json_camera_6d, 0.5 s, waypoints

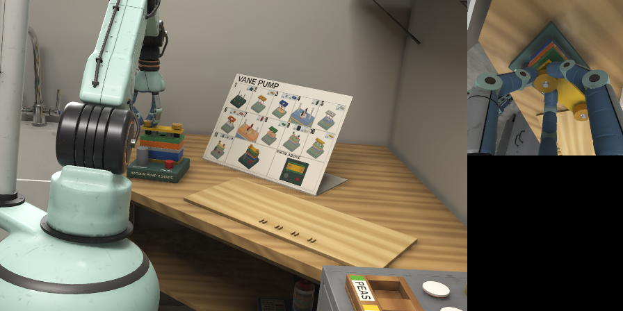R -249 -101 1593, -7 95 31, 99 3 13, 23, tips 0 -19 146, 18 0 145, -13 17 145. Base. Camera 558, 7 -95 -31
{"arm": {"position": [-0.249, -0.101, 1.593], "rotation": [-0.118, -0.311, 0.943, 0.991, 0.028, 0.133], "gripper": 0.023, "thumb": [0.000, -0.019, 0.146], "index": [0.018, 0.000, 0.145], "middle": [-0.013, 0.017, 0.145]}, "base": [0.000, 0.000, 0.000]}

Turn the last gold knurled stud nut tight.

{"arm": {"position": [-0.248, -0.102, 1.591], "rotation": [0.796, -0.135, 0.590, 0.601, 0.285, -0.747], "gripper": 0.008, "thumb": [0.001, -0.008, 0.140], "index": [0.000, 0.011, 0.140], "middle": [-0.009, -0.005, 0.138]}, "base": [0.000, 0.000, 0.000]}
